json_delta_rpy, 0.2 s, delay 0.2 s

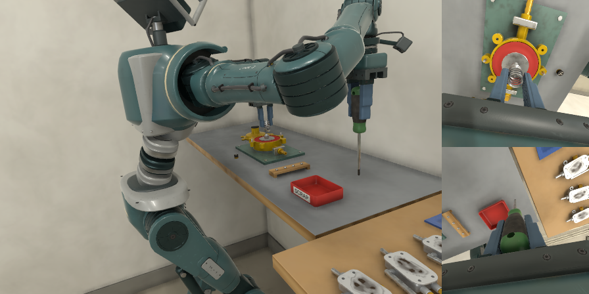R 319 -417 230, -2 -1 -100, -32 -95 2, 32. L 414 76 116, 0 -1 -100, -99 11 -1, 25. Base. Camera -234 -866 380, 41 87 -29, 88 -46 -11

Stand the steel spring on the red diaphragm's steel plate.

{"right": {"grip": 0.00}, "left": {"position": {"x": -0.2, "y": 0.3, "z": -0.5}, "grip": 0.20}}
